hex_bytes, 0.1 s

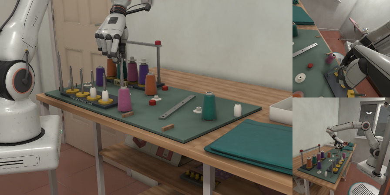R -116 297 1498, 1 100 0, -29 0 -96, 0, tips 24 51 155, 26 80 156, 9 64 89, -15 61 79, -31 60 72. Base. Camera 466, -1 28 96, 100 3 0

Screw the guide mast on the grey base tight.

8007F4805806806A90FFF800800800800800800800800800800800800800800800800800800
